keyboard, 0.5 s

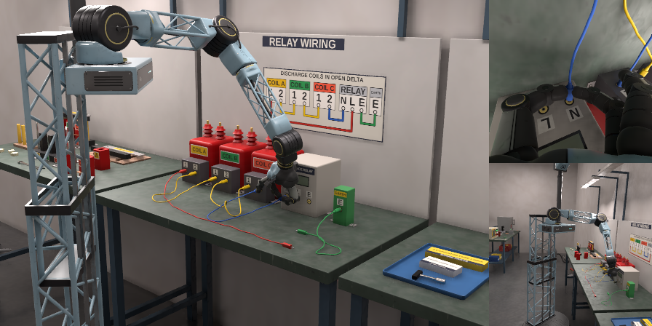R 139 705 2245, -4 88 48, -68 -37 63, 5, tips 0 -16 158, 30 94 176, 0 12 161, -30 94 176. Base. Camera 763, 0 24 97, 100 0 0

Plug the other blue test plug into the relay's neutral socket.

> d3 r1 w2 x5 thumb 0 10 -8 middle 0 -16 -16
